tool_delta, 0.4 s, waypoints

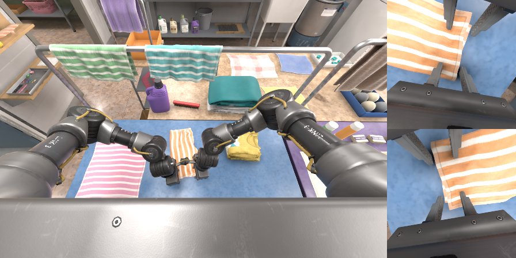R 12 750 209, -21 98 0, -19 -4 98, 40. L -79 750 191, 19 98 8, 21 4 -98, 41. Base. Head 0 58. Camera 1625, 0 85 53, 100 0 0

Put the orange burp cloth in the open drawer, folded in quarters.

R499499504502500500500 L500500504 B500500500
